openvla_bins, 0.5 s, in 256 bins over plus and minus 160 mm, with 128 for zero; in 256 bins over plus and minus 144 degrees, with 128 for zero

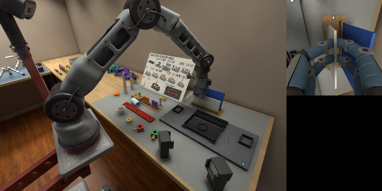R 359 -1 812, 25 72 65, 67 -61 42, 0, tips 18 -6 145, 18 8 146, -18 8 146, -18 -7 145. Base. Camera 1291, -6 -85 -52

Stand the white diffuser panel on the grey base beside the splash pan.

113 113 59 124 127 129 0 128 128 128 128 128 128 128 128 128 128 128 128 128 128 128
